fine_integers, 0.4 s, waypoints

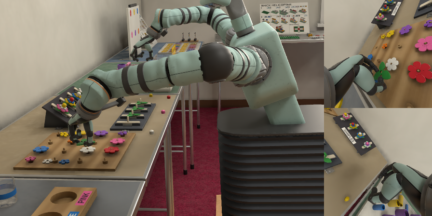R 548 -265 152, 0 0 -100, 98 18 0, 17, tips 14 18 90, 14 60 91, 6 36 62. L 590 446 46, 0 1 -100, -89 46 0, 8, tips 15 -25 90, 15 -52 92, 5 -38 54. Base. Camera 205 1478 453, 15 -95 -28, -99 -14 -4
54804,-26466,15215,20162,24068,-18,1749,1381,1822,9021,1388,6049,9101,562,3613,6220,59010,44598,4576,-16223,26826,47,753,1465,-2492,9014,1477,-5238,9165,526,-3773,5382,0,0,0

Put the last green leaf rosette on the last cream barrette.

54811,-26489,15205,20164,24071,-7,1717,1378,1817,9020,1383,6052,9096,563,3626,6168,57275,35494,4877,-16147,26981,-42,0,1458,-2993,8815,1578,-4624,8874,526,-3771,5340,-3,10,4
